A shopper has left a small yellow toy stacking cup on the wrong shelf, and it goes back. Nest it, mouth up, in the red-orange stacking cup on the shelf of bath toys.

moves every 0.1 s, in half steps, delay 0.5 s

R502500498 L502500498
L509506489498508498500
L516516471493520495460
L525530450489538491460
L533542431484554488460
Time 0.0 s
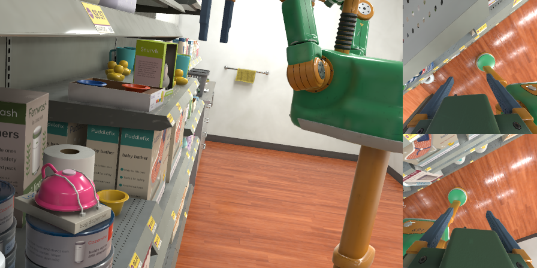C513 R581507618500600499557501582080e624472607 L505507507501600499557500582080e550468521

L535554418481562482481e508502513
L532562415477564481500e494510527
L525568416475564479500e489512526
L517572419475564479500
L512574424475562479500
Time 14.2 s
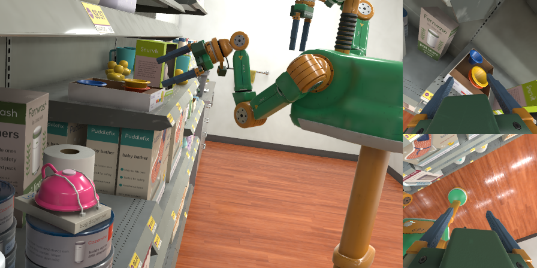C513 R581507618500600499557501582080e624472607 L473536555413549508471438573080e539553540

hold
hold
hold
hold
hold
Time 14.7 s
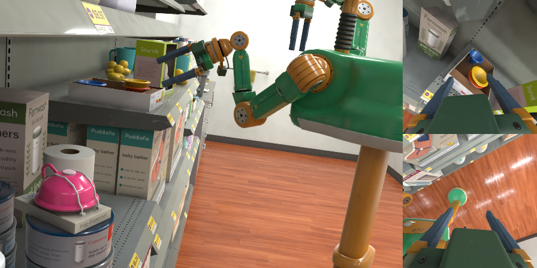C513 R581507618500600499557501582080e624472607 L474536555413549507471439573080e539553540

hold
hold
hold
hold
hold
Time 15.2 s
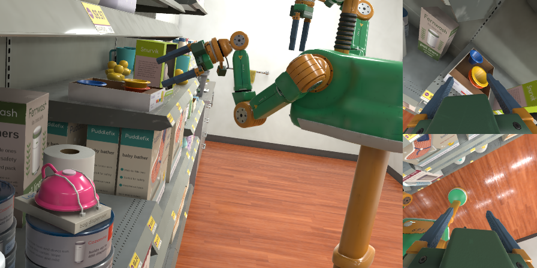C513 R581507618500600499557501582080e624472607 L473536556413550507471439573080e539553540

hold
hold
hold
hold
hold
